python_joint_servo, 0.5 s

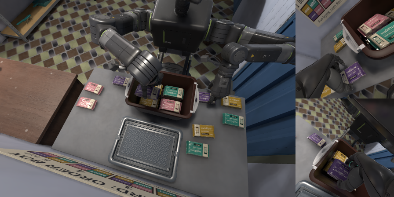R joints 134 11 -95 64 132 -114 -121, 527 -54 172, 26 1 -97, -97 -2 -26, 35, tips 15 12 124, 15 79 125, 6 45 63, -10 43 56, -22 42 51. L joints 133 69 -95 140 82 -88 77, 411 235 57, -14 -2 -99, -99 -10 14, 44, tips 15 -7 125, 15 -87 125, 7 -43 74, -10 -40 66, -22 -39 59. Torso joints 101. Base. Camera 782 39 666, -40 -15 -90, -27 96 -4
right.servo_j([2.340, 0.198, -1.654, 1.121, 2.312, -1.988, -2.111])
right.gripper.move(0.035)
right.move_thumb(0.015, 0.012, 0.124)
right.move_index(0.015, 0.079, 0.125)
right.move_middle(0.006, 0.045, 0.063)
right.move_ring(-0.010, 0.043, 0.056)
right.move_little(-0.022, 0.042, 0.051)
left.servo_j([2.324, 1.202, -1.665, 2.451, 1.424, -1.537, 1.342])
left.gripper.move(0.044)
left.move_thumb(0.015, -0.007, 0.125)
left.move_index(0.015, -0.087, 0.125)
left.move_middle(0.007, -0.043, 0.074)
left.move_ring(-0.010, -0.040, 0.066)
left.move_little(-0.022, -0.039, 0.059)
torso.move(0.101)
base.move(0.000, 0.000, 0.000)

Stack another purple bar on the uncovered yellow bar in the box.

right.servo_j([2.234, 0.255, -1.720, 1.286, 2.245, -1.816, -2.099])
right.gripper.move(0.020)
right.move_thumb(0.017, 0.040, 0.119)
right.move_index(0.018, 0.052, 0.119)
left.servo_j([2.239, 1.212, -1.723, 2.490, 1.294, -1.484, 1.388])
left.gripper.move(0.046)
left.move_thumb(0.015, -0.005, 0.124)
left.move_index(0.015, -0.088, 0.125)
left.move_middle(0.007, -0.044, 0.073)
left.move_ring(-0.010, -0.040, 0.065)
left.move_little(-0.021, -0.039, 0.059)
